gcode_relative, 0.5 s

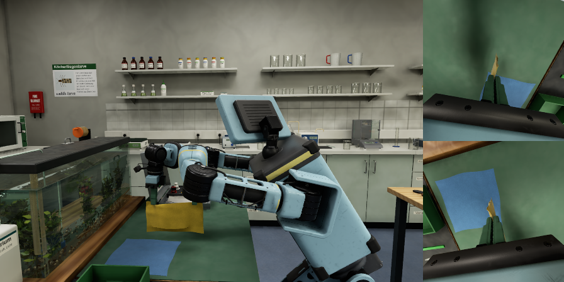R 631 -4 186, 7 1 -100, 0 -100 -1, 2. L 455 -4 188, 1 -1 -100, 0 100 -1, 2. Base. Camera 313 1104 579, 6 -99 -12, -100 -6 -1

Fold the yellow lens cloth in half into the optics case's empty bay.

T1 G91 G1 X-0.4 Y0.0 Z0.5 A0.0 B0.0 C0.0 S5.2
T2 G91 G1 X0.0 Y0.0 Z0.0 A0.0 B0.0 C0.0 S5.3
M100 (base) 2.0 -56.7 0.1
